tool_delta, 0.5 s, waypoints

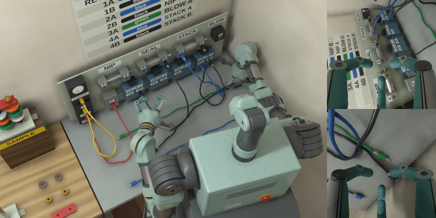R 335 1718 1153, 3 100 2, 84 -3 54, 42, tips 0 -29 133, 25 14 132, -24 15 132. L -46 1511 935, 16 26 95, 29 91 -30, 42, tips 0 29 133, 25 -15 133, -25 -14 133. Base. Camera 1761, -1 86 51, 100 1 0

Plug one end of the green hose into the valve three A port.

R494502529500500500492t500503500i497499500m502498500 L500500500t500500500i500500500m500500500 B500500500
